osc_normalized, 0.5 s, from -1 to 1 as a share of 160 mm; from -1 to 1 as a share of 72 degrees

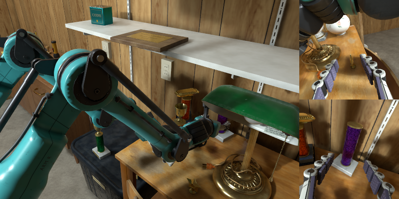R 791 -270 137, 91 16 -37, 17 -98 0, 72. L 540 -255 113, 1 -93 -36, -100 -1 0, 54. Camera 63 -593 658, 63 60 -49, 69 -72 0

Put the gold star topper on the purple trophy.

[0.409, 0.066, -0.166, 0.000, 0.000, 0.000, -0.25, 0.008, -0.308, -0.294, 0.000, 0.000, 0.000, 0.07]
